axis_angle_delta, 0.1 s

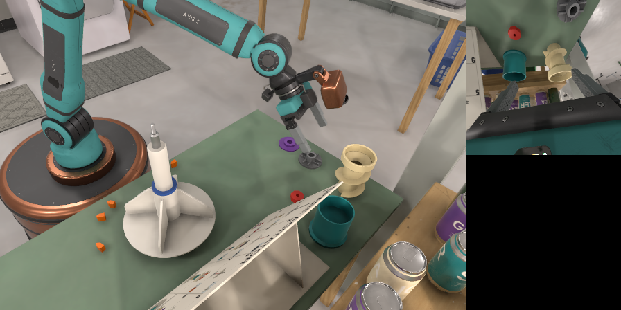R 920 175 187, 61 3 -79, -5 100 0, 108. Base. Camera 1092 -475 724, -39 61 -69, 84 55 2

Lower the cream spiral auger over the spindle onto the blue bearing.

position: 5.2 3.8 -0.1; rotation: 0.12 0.83 0.54 0.6
